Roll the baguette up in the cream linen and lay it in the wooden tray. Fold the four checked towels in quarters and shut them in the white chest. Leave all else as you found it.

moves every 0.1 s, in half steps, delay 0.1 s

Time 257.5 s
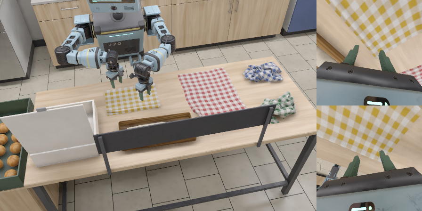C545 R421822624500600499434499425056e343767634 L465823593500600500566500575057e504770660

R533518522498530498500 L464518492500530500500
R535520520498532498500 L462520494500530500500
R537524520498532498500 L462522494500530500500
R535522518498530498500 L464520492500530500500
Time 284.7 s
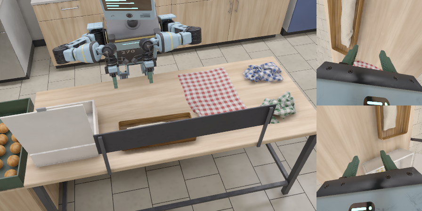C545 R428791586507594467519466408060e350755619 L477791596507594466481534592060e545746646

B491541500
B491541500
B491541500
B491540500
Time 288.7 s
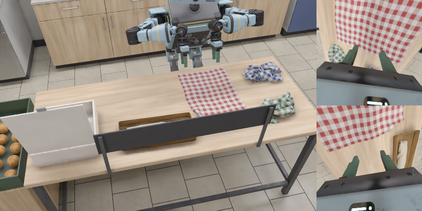C545 R530791630507594467519466408060e451755663 L579791640507594466481534592060e647746690

R509534484514500503500 L541536490514500503496
R511548477514502503496 L555548485514500503496
R514560471512502503500 L565560482514502503500
R514566467512500503500 L571566480514502503500
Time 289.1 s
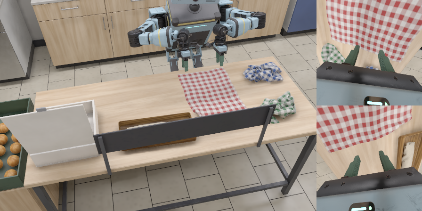C545 R532798627505597476519476405053e455759661 L587798638505597475481525595053e652751691

R514570465514500503500 L571570478514500505500e537542514
R512568465512500503495e529526486 L565568480512500503495e528534510
R510566468512500503500 L555566481512500503500
R508560470512500501500 L545562480514500503500
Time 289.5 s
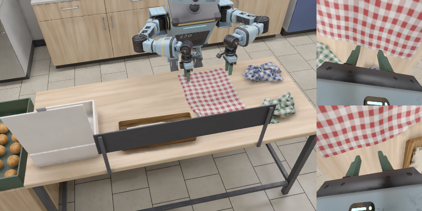C545 R535813620502599486519486403048e461765657 L602813633503599485481515597048e659761693

R507558474510500501500 L533560482512500503500
R505556476508500502500 L521556483508500500500
R503556478506500502500 L517556483506500500500
R503552480506500500500 L515552485506500502500
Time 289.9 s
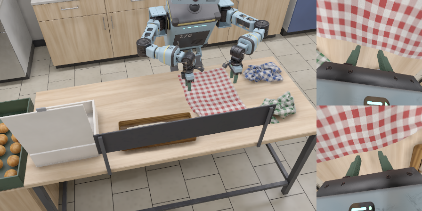C545 R536826614501600494519494402048e467772655 L610826629501600494481506598048e660768692

R503542486506502500500 L511542489508500502500e488516491
R502530492506500502500 L506528492506500500500
R500514496504500500500 L502512496
L502504500502500500500
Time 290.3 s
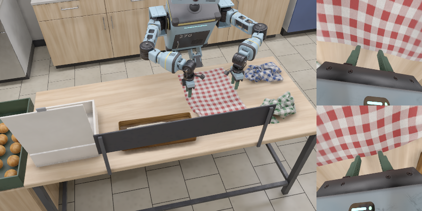C545 R537835611500600499519499402048e471777654 L612835626500600499481501598048e657773691

R500498500500500500500
hold
R500500500 L498502500
R500510500 L496510500
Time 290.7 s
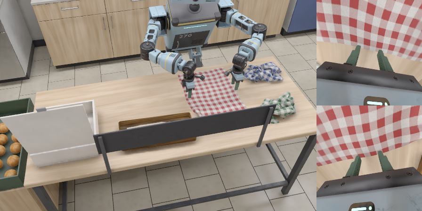C545 R537836611500600500519500402048e472777654 L613836627500600500481500598048e657773690

R502520500 L492520500
R502528500e502506500 L490526499
R502528502 L492528500
R502522502 L496524500
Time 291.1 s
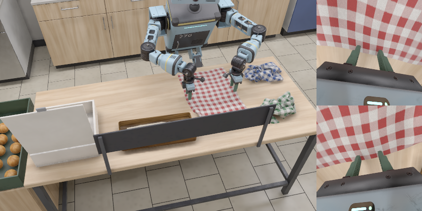C545 R537840611500600500519500402048e472779654 L611839626500600500481500598048e656775690

R502516500 L498516500
R500510500 L500510500
R498506500 L500506500
hold
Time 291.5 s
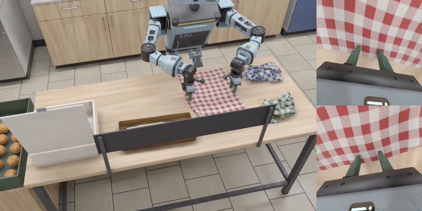C545 R538844611500600500519500402048e473780654 L611843626500600500481500598048e655777689

hold
R500502500
hold
hold
R500504500
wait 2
R498504498500500500490 L502504500500500500490
R498504498500500500490 L502504500500500500490
R498504500500500500490 L502504500500500500490
R498504500500500500490 L504504500500500500490
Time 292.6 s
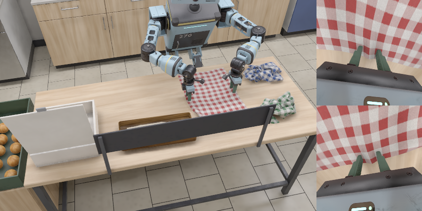C545 R537844611500600500519500402038e472780654 L611843626500600500481500598038e656777690

L504504502502500500496
R498504498500500500503 L502504502502500500503
hold
R498504498500500500490 L502504500500500500490
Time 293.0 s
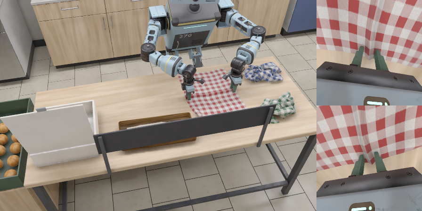C545 R537844611500600500519500402028e472780654 L611843627500600500481500598031e656777690

R498504500500500500490 L502504500500500500490
R498504500500500500490 L502504500500500500490
L504504500500500500490
R496504498500500502493 L504504500502500500490
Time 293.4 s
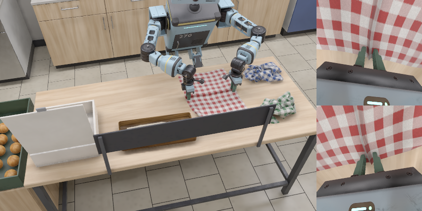C545 R537844611500600500519500402015e472780654 L611843626500600499481500598020e656777690

R496504498500500502493 L504504502502500500494
R496504498500500500495 L504504502500500498495
hold
L504504500
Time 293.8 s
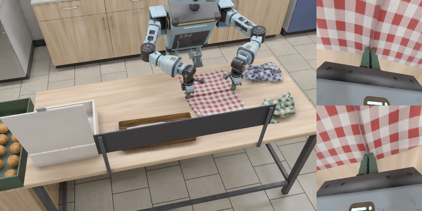C545 R537844611500600500519500402003e472780654 L611843627500600500481500598003e656777690

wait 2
R498500500 L502500500
R500496500 L502496500
R502488500 L500490500
R502478500 L500482500
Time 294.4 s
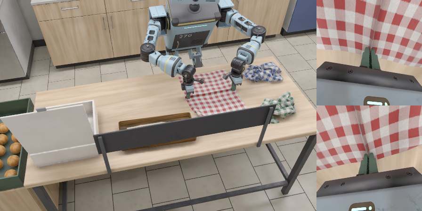C545 R537843611500600500519500402003e472780654 L611843627500600500481500598003e656777690

R502470500496500500500 L500472500496500500500
R500462498492500500500 L500462498492500500500
R500450498490500499500 L498450494492500498500e506470504
R498438496490500497500e490464501 L498438494492500498500e506462504
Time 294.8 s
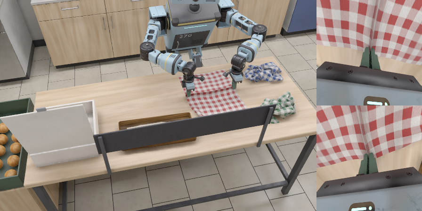C545 R537837611500600497519497402003e471778654 L611837626500600497481503598003e658774691

R498432496492500498500 L498430494492500498500e504460506
R500426496492500498500 L500426492490500497500
R500430496492500500500 L500430492492500498500
R498428494490500499500 L500428492492500500500
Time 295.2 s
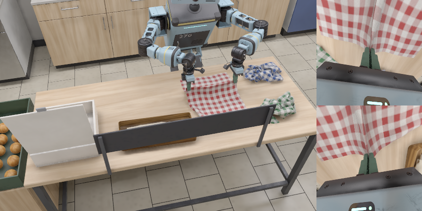C545 R537824610502600491519491402003e468770655 L611824625502600491481509598003e658766692

R499426490488500497500 L499426488490500499500
R497424484488500497500 L499424482488500497500
R497420476488500497500e502458506 L497420474486500497500e486456501
R498416470486500497500 L498416470486500497500
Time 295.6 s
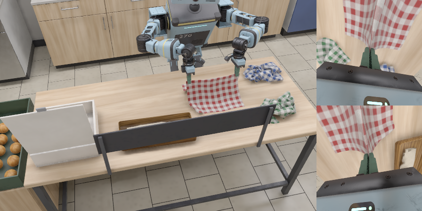C545 R536806608503598483519482403003e467763656 L611806622503598483481518597003e658759693

R498414466486500497500 L498416468488500497500
R498420466486500497500 L498420466488500497500
R498428466486500497500 L500426466486500497500
R500436470486500497500 L500436470486500495500
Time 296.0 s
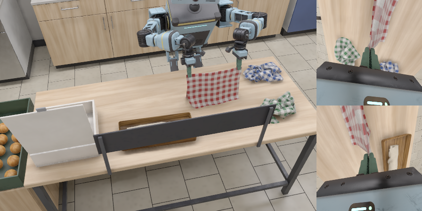C545 R536788601505596473518473406003e470755657 L611788615505596473481527594003e653751692

R499452478486500499500 L499454478486500495500
R499470484488500499500 L499470484488500497500
R501486490492500498500 L500486492492500500500
Re494494504
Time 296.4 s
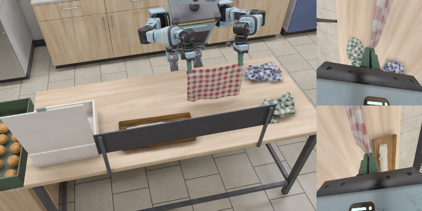C545 R536778596507593465518464409003e471750658 L610778610507593464482536592003e649747691

hold
hold
hold
hold
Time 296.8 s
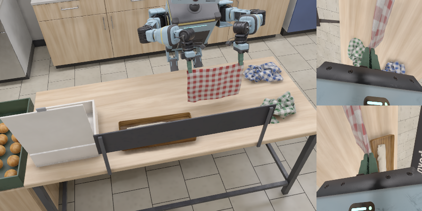C545 R536777595508593463518462409003e471750658 L610777610507593463482538591003e650746692

hold
R500502500
hold
hold
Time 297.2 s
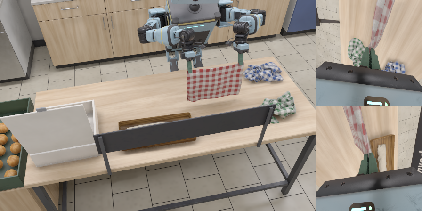C545 R536777595507593463518462409003e471750658 L610777610507593463482538591003e650746692

hold
hold
hold
hold
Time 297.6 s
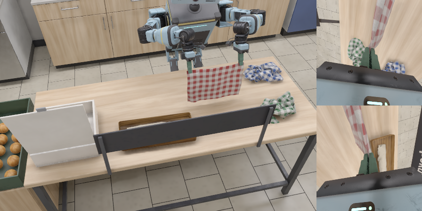C545 R536777595507593463518462409003e471750658 L610777610507593463482538591003e650747692

hold
hold
hold
hold
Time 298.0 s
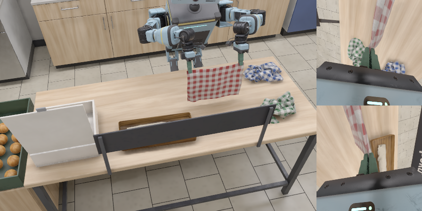C545 R536777595507593463518462409003e471750658 L610777610507593463482538591003e650747692

hold
R501504490498500500500 L501504490498500500500
R501508478496500500500 L503510478496500500500e492500496
R502516466496500500500 L504516466496500498500
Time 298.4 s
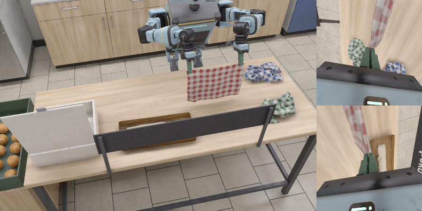C545 R536777594508592463518462409003e471750658 L610777609507592462482538591003e650747691

R504518460494500500500 L504518460496500498500
R502520464494502500500 L504520464496500500500
R501518474494500500500 L503518474494500500500
R500514492 L500514494
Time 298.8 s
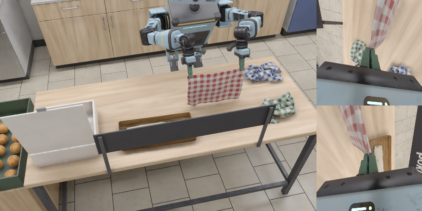C545 R537781588508591460518460410003e474752656 L611781602508592460483540590003e646749689

R497510510 L497512510
R495510524 L497510524
R494510532 L494510532
R492512536e470498506 L494510536
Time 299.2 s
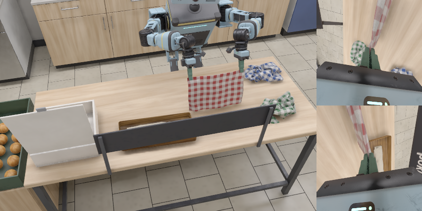C545 R536784588508590458518457411003e472754656 L611784602508591458483542589003e648750690

R492512538 L492510538
R494514536 L492514536
R492518536502500500500 L492518536502500500500
R492520538504500500500 L492520538e519498513
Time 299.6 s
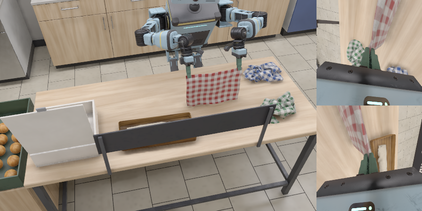C545 R535786595508590458518457411003e465755658 L609786609508590458483543589003e654751693

R492522540 L494520538502500500500
R492524542 L492524540502500500500
R494528542502500500500 L492528542504500500500
R492532542 L492532544
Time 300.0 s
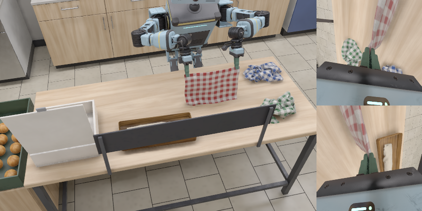C545 R533791604508591459518458411003e459757659 L608791619508591459483542589003e659751696

R492536544504500500500 L492536544502500500500
R492540546 L492540544502500500500
R492544546e475512509 L492544546504500500500
R492548546504500502500e482512507 L490548545e517512511
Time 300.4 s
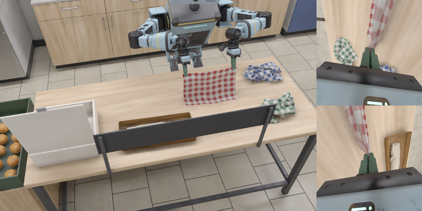C545 R531799614508592461518460410003e454760661 L606799628508592460483540590003e663754698

R492548546e482516507 L492548546e514512509
R492550544 L492546544504500500500e514518507
R492546542502500500500 L492546542e514518507
R492544540504500500500 L492546540e510518505
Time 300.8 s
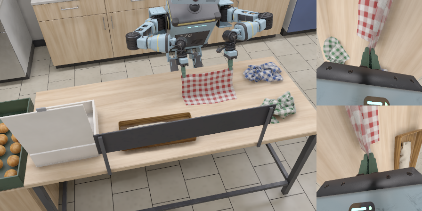C545 R529810623507592462518461410003e449764662 L604809638507592462483538591003e666758700

R492542538 L492544538502500500500e510516505
R494542536502500500500 L492542536504500502500
R494544536 L494542536
R492542534502500500500 L494542534502500500500
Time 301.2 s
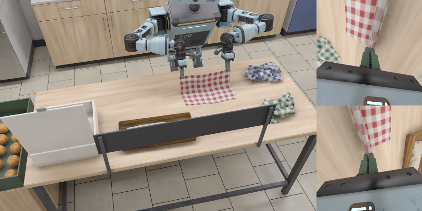C545 R528819632507593464518463409003e446768663 L602819646507593464483537591003e668761701

R492540532504500500500 L492540532
R494538532 L492538530502500500500
R494536530 L494536530
R494532528502500502500 L494530528502500500500
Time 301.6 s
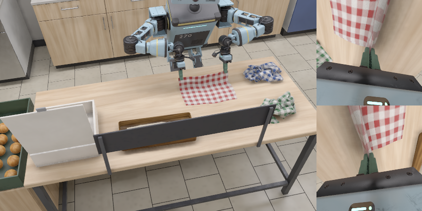C545 R526828639507594465518465408003e444773664 L601828653507593465483536592003e669766701

R495528526 L495528526504500500500
R497524524 L495524524
R495524526e498504502 L497524524
R495522524e498504502 L497520526
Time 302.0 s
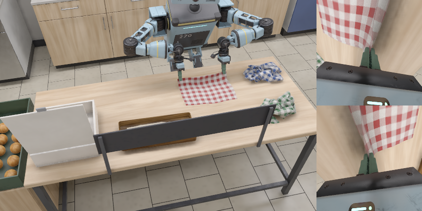C545 R525834644506594466518465408003e444776665 L600833659506594467482534592003e670769701

R495518524 L495518524
R495518522502500500500 L495518522
R497514518 L497516518e496502498
R499510514 L497510514
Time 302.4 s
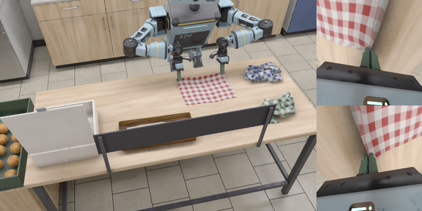C545 R524839650506594466518466408003e443777665 L599838664506594467482534592003e670772701

R499508510 L498506508
L500504504
hold
L500500500
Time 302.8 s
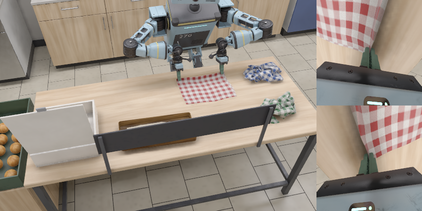C545 R524840652506594467518466408003e443778665 L598840666506594467482534592003e670772701

hold
hold
hold
R498498500
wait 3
R502500500500500500516 L500500500498500500516
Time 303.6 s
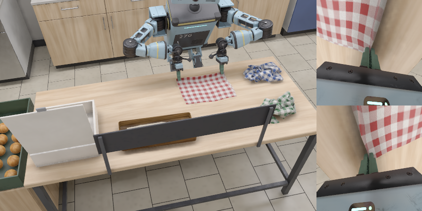C545 R524840652506594467518466408003e443778665 L598840666506594467482534592003e670772701

hold
R500500500
hold
R500498500500500500519 L500498500500500500519
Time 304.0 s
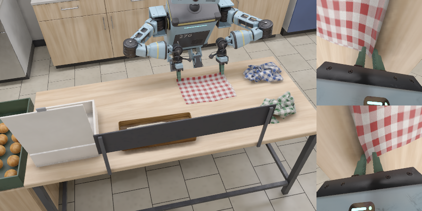C545 R524840652506594467518466408019e443778665 L598840666506594466482535592019e670772701

hold
hold
hold
R500498502500500500519 L500498502500500500518
